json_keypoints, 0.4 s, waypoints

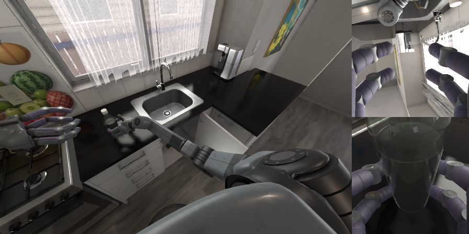R 780 120 950, 57 68 -46, 77 -64 0, 53, tips 22 -36 175, 22 36 175, -22 37 175, -22 -37 175. L 590 198 1256, 41 -83 -39, 91 38 15, 50, tips 22 35 176, 22 -34 176, -22 -34 176, -22 34 176. Camera 122 -36 1607, 62 -31 -72, -45 -89 0
{"right": {"points": [711.8, 38.3, 1005.0, 752.6, 143.6, 950.5, 808.3, 96.7, 950.3], "thumb": [22.1, -35.9, 175.1], "index": [22.1, 36.2, 175.1], "middle": [-22.1, 37.2, 175.1], "ring": [-22.1, -36.6, 175.5]}, "left": {"points": [541.0, 297.4, 1302.1, 621.7, 211.3, 1261.0, 557.9, 185.0, 1250.2], "thumb": [22.1, 34.7, 176.0], "index": [22.1, -34.3, 176.0], "middle": [-22.1, -34.3, 176.0], "ring": [-22.1, 34.3, 176.0]}}

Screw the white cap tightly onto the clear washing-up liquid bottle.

{"right": {"points": [687.3, 29.3, 1044.8, 740.8, 126.1, 990.0, 782.4, 85.8, 990.0], "thumb": [22.1, -14.5, 169.1], "index": [22.1, 5.2, 165.2], "middle": [-22.1, 5.1, 164.9], "ring": [-22.1, -5.3, 165.3]}, "left": {"points": [544.4, 281.6, 1303.2, 627.4, 200.8, 1256.1, 564.1, 171.3, 1247.7], "thumb": [22.1, 35.0, 176.1], "index": [22.1, -34.2, 176.3], "middle": [-22.1, -34.2, 176.3], "ring": [-22.1, 34.2, 176.3]}}
